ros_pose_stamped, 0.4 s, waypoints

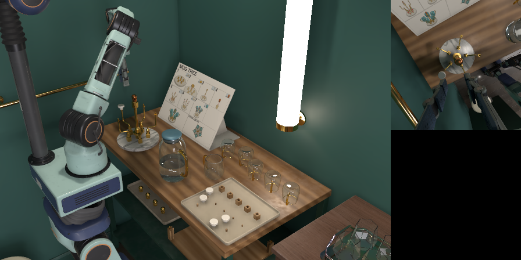R 404 427 1116, 2 -3 -100, -21 -98 2, 42. Base. Camera -392 -1197 1894, 51 70 -51, 80 -59 -2
pose: {position: {x: 0.4041, y: 0.4269, z: 1.1157}, orientation: {x: 0.994, y: -0.104, z: 0.012, w: 0.012}}
gripper: {position: 0.0418}
base: {forward: 0.0000, left: 0.0000, turn_left: 0.000}

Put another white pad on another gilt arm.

pose: {position: {x: 0.4030, y: 0.2813, z: 1.1436}, orientation: {x: 0.995, y: -0.095, z: 0.007, w: 0.014}}
